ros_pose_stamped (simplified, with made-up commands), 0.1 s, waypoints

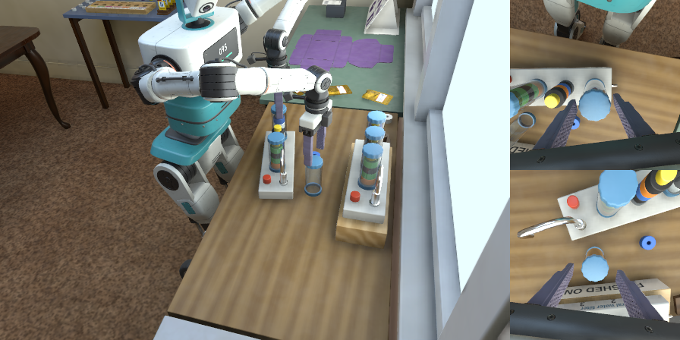R 483 -70 163, -1 0 -100, 8 100 0, 80. L 280 112 172, 0 0 -100, -48 88 0, 69. Base. Camera 795 -985 946, -38 65 -66, 89 45 -7
right_pose: {position: {x: 0.4833, y: -0.0702, z: 0.1633}, orientation: {x: -0.039, y: -0.999, z: -0.002, w: 0.003}}
right_gripper: {position: 0.0805}
left_pose: {position: {x: 0.2802, y: 0.1121, z: 0.1720}, orientation: {x: 0.247, y: -0.969, z: 0.001, w: 0.000}}
left_gripper: {position: 0.0693}
base: {forward: 0.0000, left: 0.0000, turn_left: 0.000}

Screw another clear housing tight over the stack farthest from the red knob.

right_pose: {position: {x: 0.4834, y: -0.0697, z: 0.1630}, orientation: {x: -0.039, y: -0.999, z: -0.002, w: 0.003}}
left_pose: {position: {x: 0.2803, y: 0.1124, z: 0.1710}, orientation: {x: 0.244, y: -0.970, z: -0.001, w: -0.002}}
left_gripper: {position: 0.0293}
base: {forward: 0.0000, left: 0.0000, turn_left: -0.001}
